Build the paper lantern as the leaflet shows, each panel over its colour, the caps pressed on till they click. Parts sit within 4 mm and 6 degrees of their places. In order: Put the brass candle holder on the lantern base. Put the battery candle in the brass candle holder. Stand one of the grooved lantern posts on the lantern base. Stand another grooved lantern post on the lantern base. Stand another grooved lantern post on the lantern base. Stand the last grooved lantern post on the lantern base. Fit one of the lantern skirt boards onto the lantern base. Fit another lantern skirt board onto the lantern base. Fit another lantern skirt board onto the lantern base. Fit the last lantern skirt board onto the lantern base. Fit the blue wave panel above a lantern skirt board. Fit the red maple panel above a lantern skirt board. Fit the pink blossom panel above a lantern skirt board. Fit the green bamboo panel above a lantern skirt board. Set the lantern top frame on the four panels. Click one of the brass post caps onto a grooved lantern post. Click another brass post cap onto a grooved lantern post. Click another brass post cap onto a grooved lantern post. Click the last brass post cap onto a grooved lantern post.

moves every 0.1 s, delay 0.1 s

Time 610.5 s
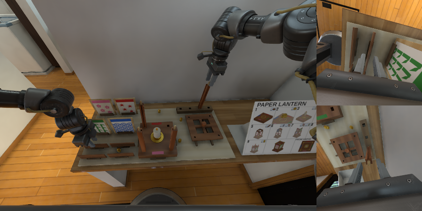C548 R571603382500600500496500600040e582521320 L415649318500600500497500600024e363549303 E500548

R499523499500501499500
R500529500
R500524501
R499516501
R498508500
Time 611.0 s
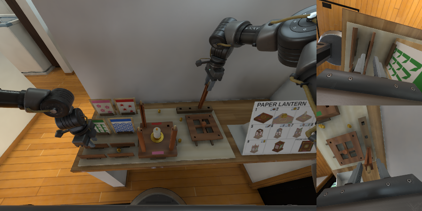C548 R571612381501600500497500600040e584527322 L415649318500600500497500600024e363549303 E500548

hold
hold
hold
R500501500500500500460
hold
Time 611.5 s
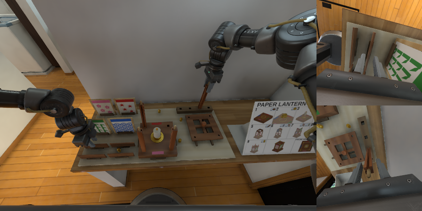C548 R571614381500600500497500600040e584528322 L415649318500600500497500600024e364549303 E500548

R499500500
hold
hold
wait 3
R499489500
R499478500
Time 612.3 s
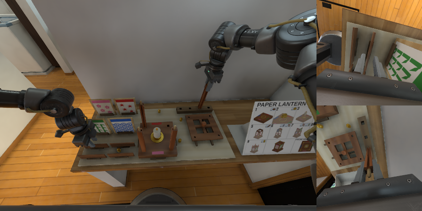C548 R571614381500600500497500600019e584528322 L415649318500600500497500600024e364549303 E500548

R499470500
R497470498
R489472493
R478475487
R464481478
